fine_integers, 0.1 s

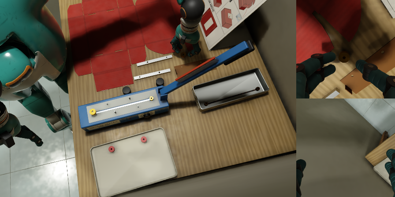R 391 -91 285, 20 -43 -88, -27 84 -48, 126, tips 0 -75 146, 12 74 147, -12 74 147. L 309 549 41, 1 0 -100, 93 37 1, 32, tips 0 25 146, 12 -24 146, -12 -24 147. Base. Camera 643 172 829, -30 17 -94, 58 81 -5
39140,-9067,28491,-4810,28802,-7174,12610,0,-7491,14558,1152,7364,14674,-1151,7364,14674,30941,54858,4067,17621,25858,50,3207,0,2517,14564,1152,-2406,14646,-1151,-2394,14705,0,0,0

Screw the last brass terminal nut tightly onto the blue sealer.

39142,-9067,28484,-4810,28799,-7172,12610,0,-7487,14560,1152,7361,14675,-1151,7361,14675,30786,54952,2485,17621,25865,34,2180,0,2026,14418,1152,-2107,14596,-1152,-1952,14559,-9,2,2
